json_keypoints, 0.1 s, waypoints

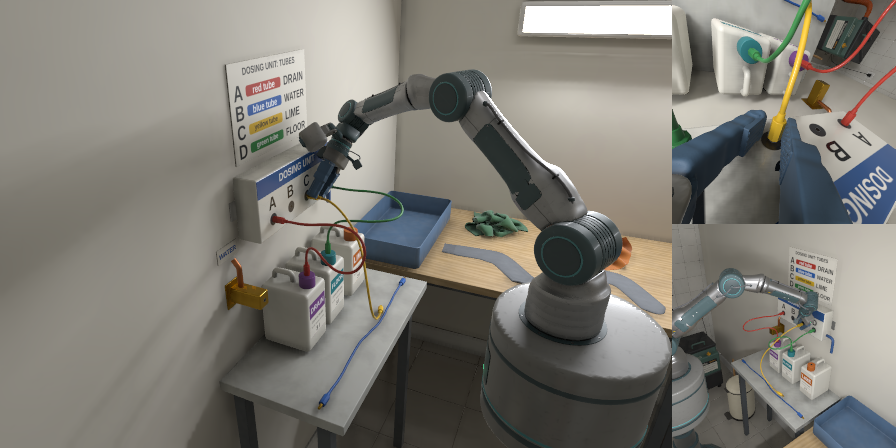R 715 -156 1201, 26 55 -79, -3 82 57, 24. Base. Camera 82 971 1712, 40 -81 -43, -90 -44 -1
{"arm": {"points": [683.7, -222.5, 1295.2, 716.1, -173.9, 1188.2, 714.8, -138.1, 1212.9]}, "base": [0.0, 0.0, 0.000]}

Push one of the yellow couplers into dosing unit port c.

{"arm": {"points": [681.0, -219.7, 1293.5, 711.7, -170.8, 1186.1, 710.8, -135.1, 1210.9]}, "base": [-0.1, 0.0, 0.000]}
